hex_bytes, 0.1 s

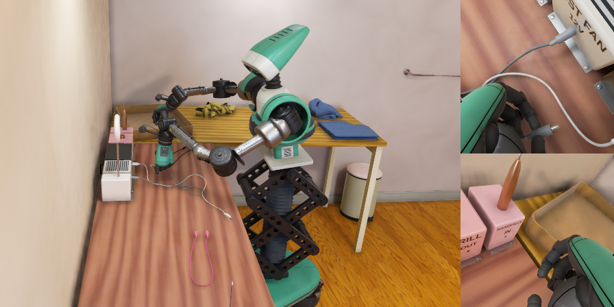R -302 763 2112, -13 99 -11, -65 0 76, 12, tips 17 28 106, 18 66 108, 6 44 74, -10 40 66, -21 39 59. L -267 850 1829, -24 78 58, -13 -61 78, 0, tips 17 -35 106, 20 -55 108, 6 -45 63, -10 -43 56, -22 -42 51. Base. Camera 893, 3 38 92, 100 -7 0

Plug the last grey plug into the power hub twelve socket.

800800800800800800E1C80080080080080080080080080080080080080080080082180583879A8127D8FFF800800800800800800800800800800800800800800800800800800
